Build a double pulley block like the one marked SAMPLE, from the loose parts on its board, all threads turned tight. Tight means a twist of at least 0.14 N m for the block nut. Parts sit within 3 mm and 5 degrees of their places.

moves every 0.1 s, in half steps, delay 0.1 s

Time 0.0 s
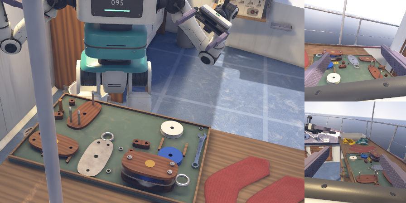C536 R411612546585507448448508415128e359681597 L543623520440507420424465555128e583684610

hold
B503500495
B510500482
B520499466
L498502496 B529499452
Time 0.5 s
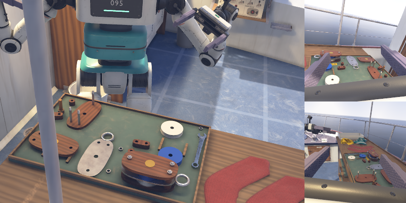C536 R408612546582507444443508418128e358681599 L538623512436507424427465559128e583684599

R497502499 B535498441
L498500496 B538498435
B538498435
B535498440
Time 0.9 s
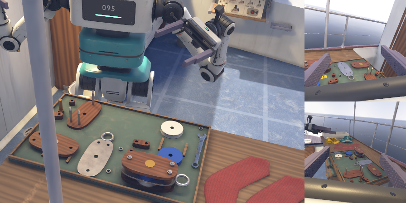C536 R395612543570507429429508431128e357681604 L517623484422507438440465572128e578684561

B530498448
B522499461
L502500504 B513500478
R503498501
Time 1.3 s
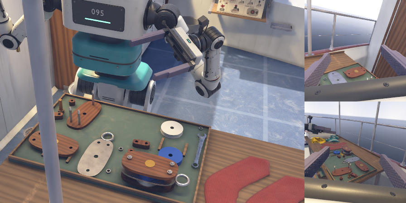C536 R387612542561507421421508440128e357681608 L500623469415507448449465579128e570684538

L503498503
hold
hold
hold
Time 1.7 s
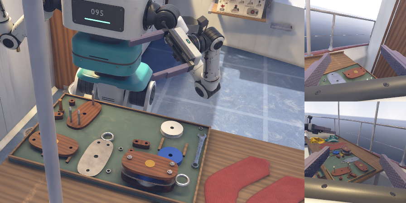C536 R387612542561507421421508440128e357681608 L501623470415507448449465579128e570684539

hold
L483506505503504497460
L465514509506506493460
L453518511509508490460
L444518515510512487500
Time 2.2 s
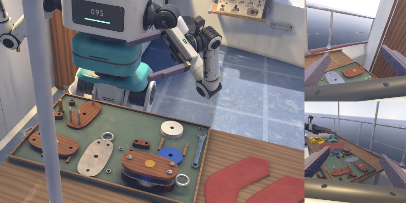C536 R387612542561507421421508440128e357681608 L495625471414511451450465579117e573681536

L437520520509514485460
L436522523511512485460
L437522525510512483460
L437522527509512481460
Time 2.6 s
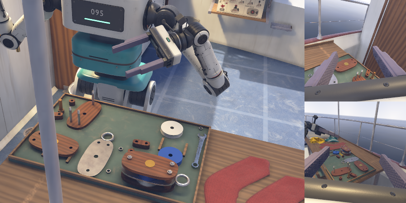C536 R387612542561507421421508440128e357681608 L481629475412525461454464581082e578671527

L438524529509512481465e505442439
L441526530508512479500e487450434
L442528531509512476500
L444530532509510475500
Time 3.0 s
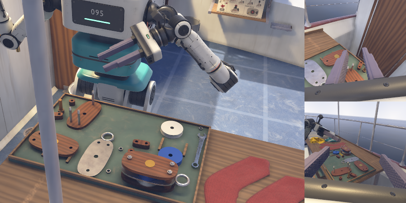C536 R387612542561507421421508440128e357681608 L468635482414542471455465582036e576658512

L448532531507510475500
L450534530507508475500
L453536529506506473500
L459538526503506472500
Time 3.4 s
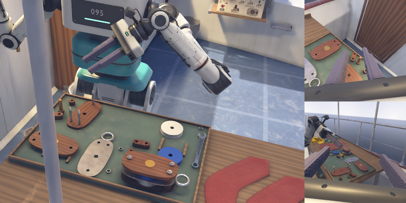C536 R387612542561507421421508440128e357681608 L456643488423560479454469583036e562652496

L462538523503506472500
L465538519503504472500
L468540518502502473500
L470540517502500473500
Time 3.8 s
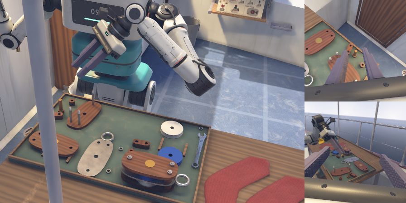C536 R387612542561507421421508440128e357681608 L448651493437576483451478584036e545647487

L473538514502500473500
L475536508500500474500e440470482
L478536505501500476500e452460485
L482534503499498477500e458456488
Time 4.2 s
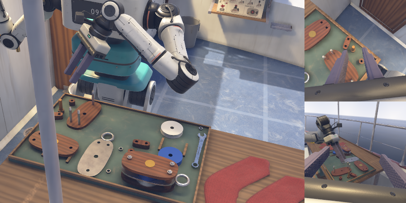C536 R387612542561507421421508440128e357681608 L442660496454587484447488584036e531640483

L488528498498498479500e470460491
L495522493497496484500e474468496
L496518495496496486500e481476495
L496516495497498488500e480478498
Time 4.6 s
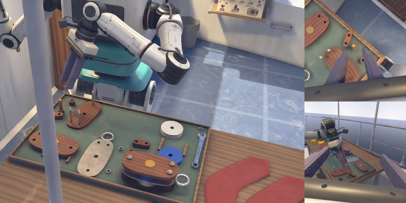C536 R387612542561507421421508440128e357681608 L439666495468593481444497583036e525632481

L497508497e493488499
hold
hold
hold
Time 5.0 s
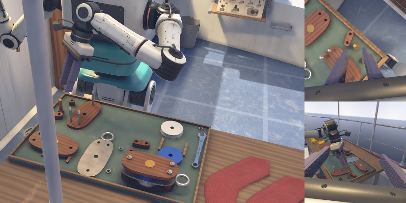C536 R387612542561507421421508440128e357681608 L439668494472594480444500583036e523631481

L494514496
L488532492
L485544491502500499500
L485548489
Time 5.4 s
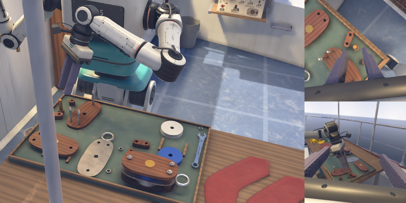C536 R387612542561507421421508440128e357681608 L437673493472594481444500583036e523634482

L487546490
L488538492
L491528495
L494518496
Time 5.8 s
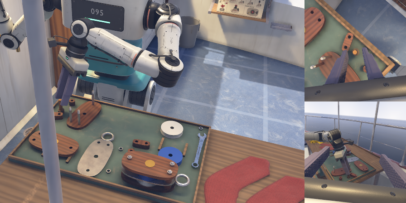C536 R387612542561507421421508440128e357681608 L434682491472594481444500583036e522638482

L497508497
hold
hold
L502500499500500500471
hold
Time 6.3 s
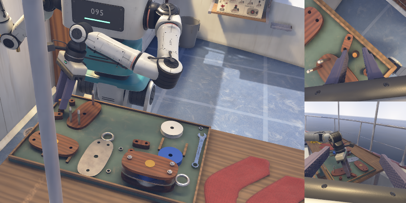C536 R387612542561507421421508440128e357681608 L434684491472594481444500583036e522639482

hold
hold
hold
hold
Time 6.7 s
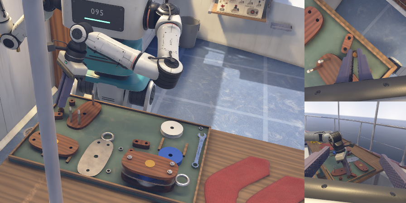C536 R387612542561507421421508440128e357681608 L434684491472594481444500583010e523639482

L500500500500500500496
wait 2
L500482500
L504464500500498500500
L531458496500488500500
L559464490500480500500
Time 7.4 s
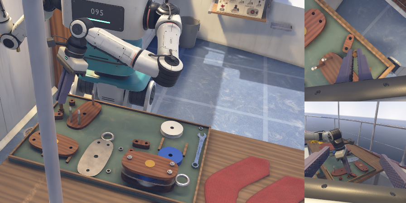C536 R387612542561507421421508440128e357681608 L437677490472594480440500580010e524636482

L575480488502476499500
L576496489502476499500
L561504491499482498500
L541504494499488498500
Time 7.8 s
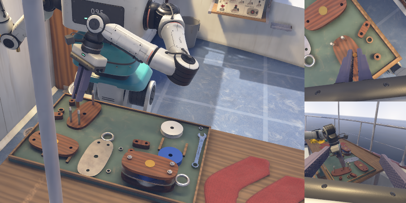C536 R387612542561507421421508440128e357681608 L452675488476594476428499569010e537635483

L520504496
L506502499500498500500
hold
hold
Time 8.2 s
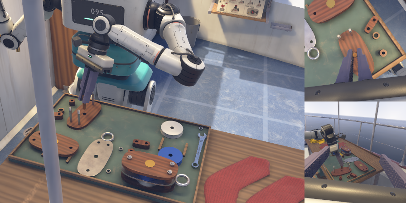C536 R387612542561507421421508440128e357681608 L455676488477594475426500567010e539636483

L498510501
L498520501
L500522500
L500518500
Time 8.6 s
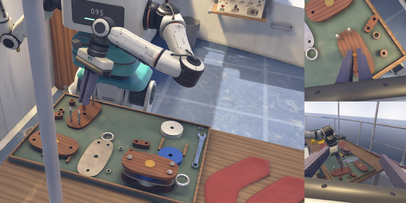C536 R387612542561507421421508440128e357681608 L455679488477594475426500567010e539638484

L500514500
L500512500
L500512500
L500512500
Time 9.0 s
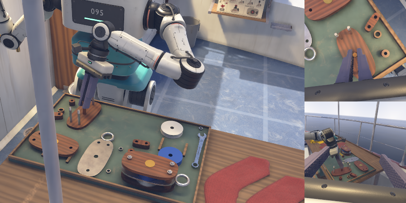C536 R387612542561507421421508440128e357681608 L455682488477594475426500567010e540639484

hold
hold
hold
L500500500502500499514
hold
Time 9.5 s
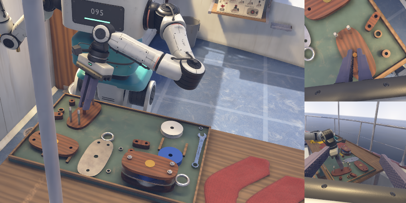C536 R387612542561507421421508440128e357681608 L455683488477594476426499567010e540640484

L500500500500500500500
hold
L501490502
L500472500
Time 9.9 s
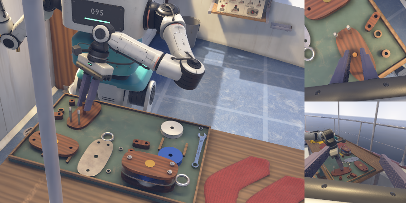C536 R387612542561507421421508440128e357681608 L455682488477594476426499567024e540639484

L496458506500504500511
L491454515501512497500e485464491
L484466529501522497500e483456492
L475490543503528497500e473472494
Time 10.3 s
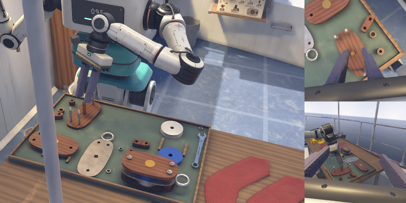C536 R387612542561507421421508440128e357681608 L453673491476595478433500574035e537632482

L472508551503532497500e468494496
L470516552503534497500
L475518548501530497500
L479518537502524499500
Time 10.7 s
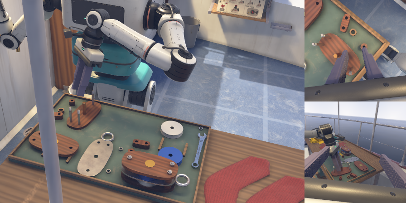C536 R387612542561507421421508440128e357681608 L447676502474596485452501588035e530632482

L487512525503516501500
hold
L498500501500502500500
hold
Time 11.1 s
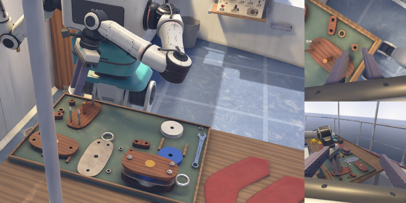C536 R387612542561507421421508440128e357681608 L445678506473596488459500591035e528633482

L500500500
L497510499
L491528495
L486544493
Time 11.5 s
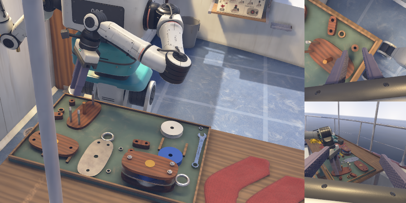C536 R387612542561507421421508440128e357681608 L444680505473596488459500591035e528635482

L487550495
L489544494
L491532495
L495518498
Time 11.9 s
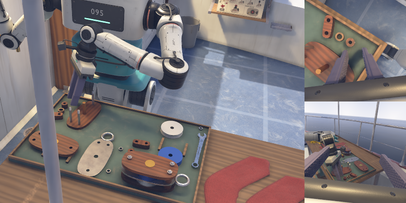C536 R387612542561507421421508440128e357681608 L441690504473596488459500591035e527640483

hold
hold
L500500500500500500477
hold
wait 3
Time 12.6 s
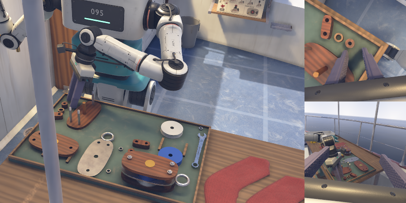C536 R387612542561507421421508440128e357681608 L441691504473596488459500591027e527640483

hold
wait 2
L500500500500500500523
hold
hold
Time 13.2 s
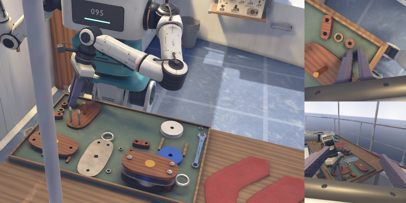C536 R387612542561507421421508440128e357681608 L441691504473596488459500591016e527640483

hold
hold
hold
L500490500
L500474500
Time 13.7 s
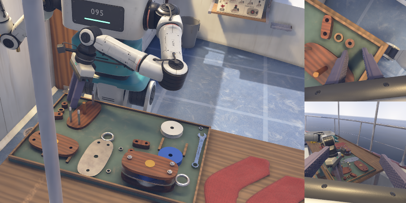C536 R387612542561507421421508440128e357681608 L441691504473596488459500591035e527640483

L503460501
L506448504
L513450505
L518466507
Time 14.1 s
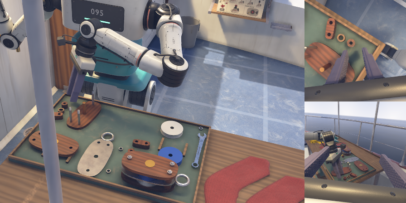C536 R387612542561507421421508440128e357681608 L442681504473596488459500591035e527634482

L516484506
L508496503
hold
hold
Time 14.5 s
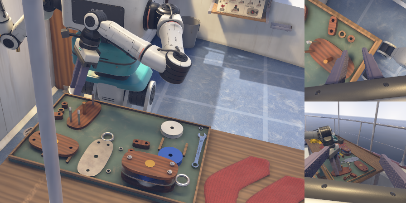C536 R387612542561507421421508440128e357681608 L445678505473596488459500591035e528633482

L488504492500488500500
L476508484500476500500
L472512481499472498500
L472516481500472500500
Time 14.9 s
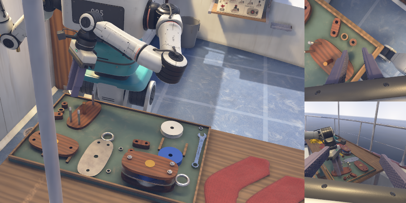C536 R387612542561507421421508440128e357681608 L441679502476596485446500584035e523633482

L473518483498472501500
L478524483498472501500
L484528487500482500500
L492530491500492500500
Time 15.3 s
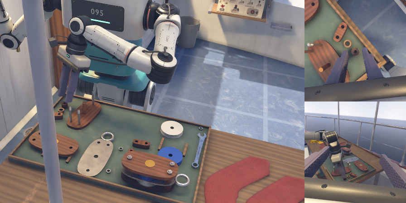C536 R387612542561507421421508440128e357681608 L436685499479596480431500573035e517635482

L495524493
L497518497
L497510499
hold
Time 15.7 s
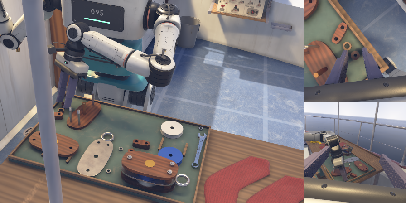C536 R387612542561507421421508440128e357681608 L435689498479596480430500572035e517638482

hold
L500500500501500502477
hold
hold
hold
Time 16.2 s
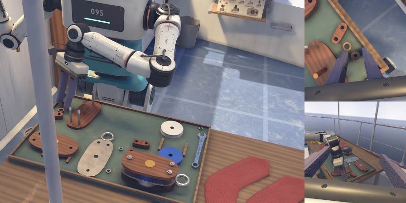C536 R387612542561507421421508440128e357681608 L435689498479596480430499572035e517638482

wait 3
L500500500500500500492
hold
hold
L503480501499504498500
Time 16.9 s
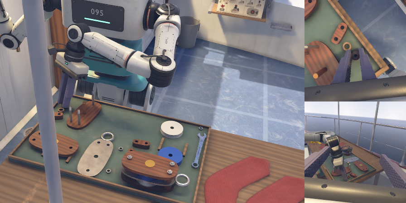C536 R387612542561507421421508440128e357681608 L435689498478596480430499572019e517638482

L505460502499508498500
L519446505502518499500
L537440506502528499500
L555444507502532499500
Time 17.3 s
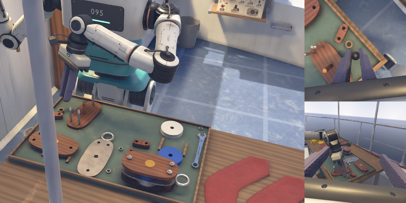C536 R387612542561507421421508440128e357681608 L439678499476596483441500581019e522632481

L567454509502534499500
L571464509500532500500
L567472510500530500500
L554482510500524500500
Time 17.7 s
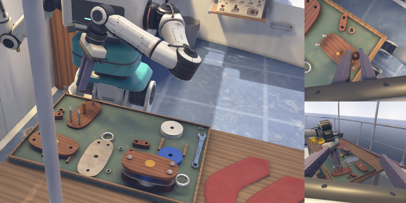C536 R387612542561507421421508440128e357681608 L454669501472595489462499593019e539630483

L539490505502516499500
L520496502501508497500
hold
hold
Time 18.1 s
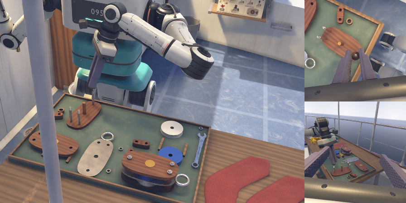C536 R387612542561507421421508440128e357681608 L460667502472596492470499595019e545630484

hold
L499508498
L499516498
L500518500
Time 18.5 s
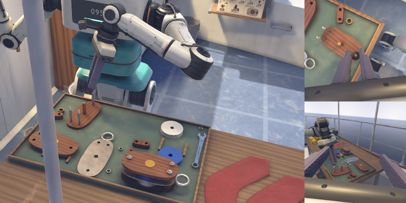C536 R387612542561507421421508440128e357681608 L459669502472596492470499595019e545631484

L500514500
L500512500
L500512500
L500516500
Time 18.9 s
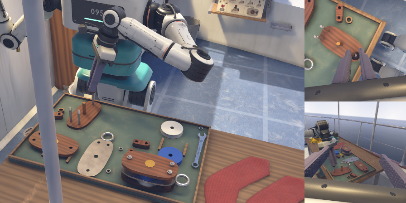C536 R387612542561507421421508440128e357681608 L459672502472596492470499595019e545633484

L500518500
L500518500
L500520500
L500524500
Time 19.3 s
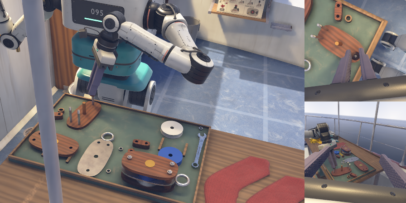C536 R387612542561507421421508440128e357681608 L459676502472596492470499595019e546635485

L500526500
L500532500
L500536500
L500530500
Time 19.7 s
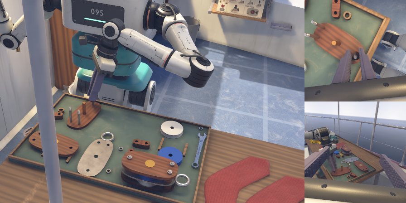C536 R387612542561507421421508440128e357681608 L459683502472596492469499595019e547639486

L501522502
L500510500
hold
L500502500
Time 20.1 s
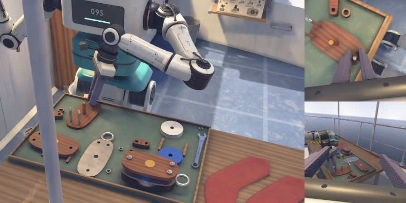C536 R387612542561507421421508440128e357681608 L459686502472596492469500595019e548641487

hold
L500502500500500500515
hold
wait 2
L500496500
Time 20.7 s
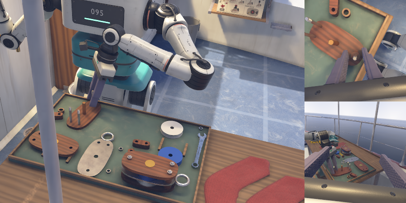C536 R387612542561507421421508440128e357681608 L459687502472596492469499595034e548641487

L500478500
L495458498500502500500
L473446483500508500500
L449446467500512500500
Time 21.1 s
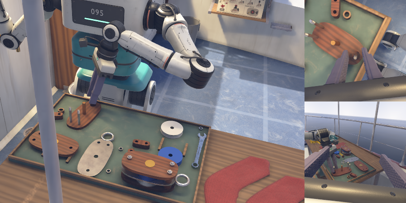C536 R387612542561507421421508440128e357681608 L458680501472596492471499596034e545637485

L428464453500514500500
L414486445500516500500
L414502445498516501500
L424508450498514501500
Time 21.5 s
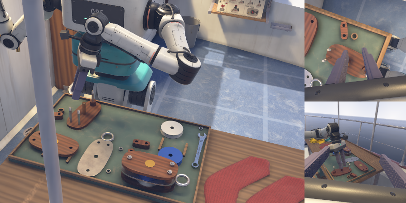C536 R387612542561507421421508440128e357681608 L442674490472596496482499598034e529633482

L442508462499510503500
L460508473499506503500
L481506486
hold
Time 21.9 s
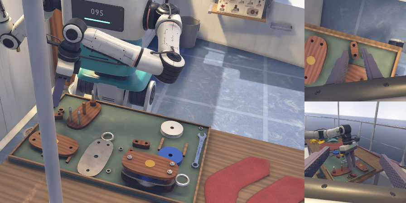C536 R387612542561507421421508440128e357681608 L430676483471596498489499599034e522633482

L500500500498500501500
hold
L499504498
L495520498
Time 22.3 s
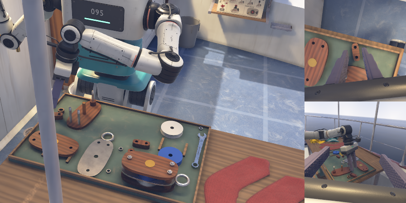C536 R387612542561507421421508440128e357681608 L430676483471596497489500599034e522634482

L488536498
L485546500
L485548500500502500500
L488538498
